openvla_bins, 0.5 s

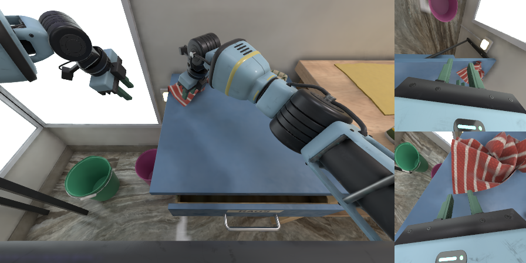R -35 -151 610, -26 36 90, 65 -62 43, 34. L -228 -134 507, 18 27 95, -1 -96 28, 35. Base. Head 0 52. Camera 570, 0 -62 -79

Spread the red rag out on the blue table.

116 130 147 122 132 142 78 123 131 128 128 128 128 81 128 128 128 128 128
